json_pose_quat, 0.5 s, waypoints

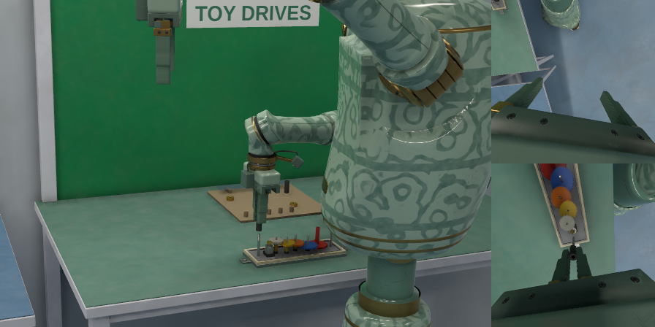R 254 -273 909, 0 0 -100, -35 94 0, 13. L 443 241 1336, 0 0 -100, 0 100 0, 110. Base. Camera 367 1528 1550, -4 -96 -27, -100 3 3
{"right": {"position": [0.254, -0.273, 0.909], "rotation": [0.002, -0.176, 0.984, 0.000], "gripper": 0.013}, "left": {"position": [0.443, 0.241, 1.336], "rotation": [0.002, 0.001, -1.000, 0.000], "gripper": 0.110}, "base": [0.000, 0.000, 0.000]}

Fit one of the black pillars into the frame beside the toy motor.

{"right": {"position": [0.254, -0.272, 0.898], "rotation": [-0.004, -0.176, 0.984, 0.001], "gripper": 0.000}}
